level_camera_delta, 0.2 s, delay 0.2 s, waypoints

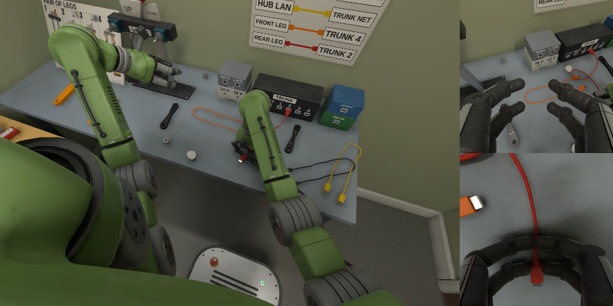R 70 646 405, 0 100 0, 76 0 -65, 0, tips 18 -8 130, 18 5 130, -18 14 129, -18 -14 130. L -183 393 543, 53 64 56, 73 0 -69, 30, tips 18 23 146, 18 -23 146, -18 -24 147, -18 23 147. Base. Camera 1403, 0 84 54, 100 0 0

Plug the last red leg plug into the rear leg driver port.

R500500500500500500500t500517487i500475479m500475482r500526482 L500500500500500500499t500500500i500500500m500500500r500500500 B500500500
